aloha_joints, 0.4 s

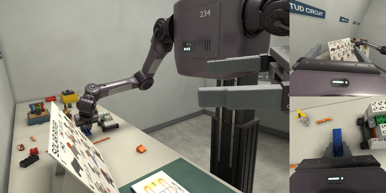R joints 0 38 -1 87 -53 -90 -33, 414 -511 843, -4 -62 -78, -100 7 0, 31. L joints -34 46 48 125 -54 38 -118, 416 274 1189, 55 -83 -7, -81 -56 16, 110. Torso joints 807. Base. Camera 625 431 1233, -52 -82 -25, -84 55 -6
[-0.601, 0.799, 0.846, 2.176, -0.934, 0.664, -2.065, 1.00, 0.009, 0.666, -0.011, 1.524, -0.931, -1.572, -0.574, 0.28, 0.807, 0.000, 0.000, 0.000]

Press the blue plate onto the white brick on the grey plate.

[-0.601, 0.800, 0.845, 2.175, -0.934, 0.664, -2.065, 1.00, -0.100, 0.517, 0.239, 1.856, -1.151, -1.684, -0.782, 0.00, 0.807, 0.000, 0.000, 0.000]
